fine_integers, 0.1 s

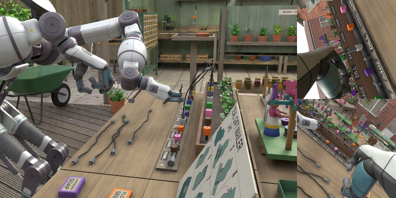R 640 -430 237, 0 0 -100, 99 17 0, 9, tips 24 37 134, 26 80 136, 9 54 93. L 883 -24 121, 73 61 -32, -65 76 -1, 0, tips 23 -42 134, 27 -69 137, 9 -56 79. Base. Camera 1030 -1326 499, -21 94 -28, 98 22 -1
63964,-42987,23669,-20233,-24024,-17,922,2406,3728,13376,2591,7977,13559,884,5403,9255,88302,-2432,12098,-6661,17999,4708,0,2346,-4248,13372,2704,-6905,13666,885,-5562,7859,0,0,0

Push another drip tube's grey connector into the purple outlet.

64037,-43003,23715,-20231,-24022,-21,965,2400,3736,13375,2564,8012,13551,884,5405,9269,90481,-1308,10140,-5789,17184,4525,6,2746,-6499,12122,3205,-4754,12116,882,-5575,7886,-3,0,-1
